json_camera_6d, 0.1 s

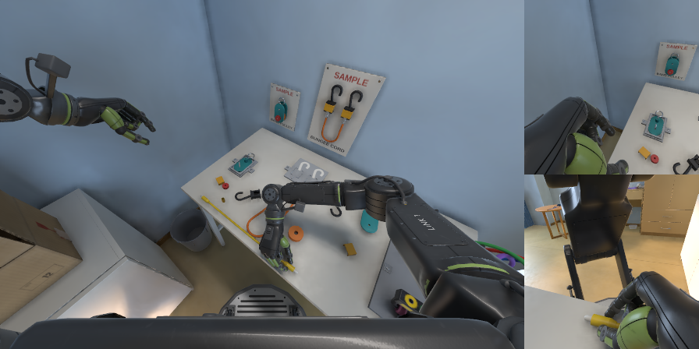R 77 281 546, 47 83 30, -61 56 -56, 2, tips 17 33 124, 16 57 125, 6 43 70, -10 40 62, -21 40 56. L -299 -106 454, 51 51 70, 9 77 -63, 22, tips 15 -21 124, 15 -72 125, 7 -43 74, -10 -40 66, -21 -39 59. Base. Head 0 50. Camera 1393, 0 -64 -77
{"right": {"position": [0.077, 0.281, 0.546], "rotation": [0.631, -0.079, -0.772, -0.614, 0.558, -0.559], "gripper": 0.002, "thumb": [0.017, 0.033, 0.124], "index": [0.016, 0.057, 0.125], "middle": [0.006, 0.043, 0.070], "ring": [-0.010, 0.040, 0.062], "little": [-0.021, 0.040, 0.056]}, "left": {"position": [-0.299, -0.106, 0.454], "rotation": [0.857, -0.385, -0.343, 0.095, 0.772, -0.628], "gripper": 0.022, "thumb": [0.015, -0.021, 0.124], "index": [0.015, -0.072, 0.125], "middle": [0.007, -0.043, 0.074], "ring": [-0.010, -0.040, 0.066], "little": [-0.021, -0.039, 0.059]}, "base": [0.000, 0.000, 0.000], "head": [0.000, 0.874]}

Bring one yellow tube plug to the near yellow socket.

{"right": {"position": [0.077, 0.282, 0.547], "rotation": [0.632, -0.078, -0.771, -0.614, 0.556, -0.560], "gripper": 0.000, "thumb": [0.018, 0.059, 0.114], "index": [0.021, 0.034, 0.115], "middle": [0.006, 0.043, 0.067], "ring": [-0.010, 0.040, 0.059], "little": [-0.020, 0.039, 0.055]}, "left": {"position": [-0.299, -0.106, 0.455], "rotation": [0.857, -0.384, -0.343, 0.095, 0.772, -0.628], "gripper": 0.022, "thumb": [0.015, -0.020, 0.125], "index": [0.015, -0.072, 0.125], "middle": [0.007, -0.043, 0.075], "ring": [-0.010, -0.040, 0.066], "little": [-0.021, -0.040, 0.059]}, "base": [0.000, 0.000, 0.000], "head": [0.000, 0.874]}
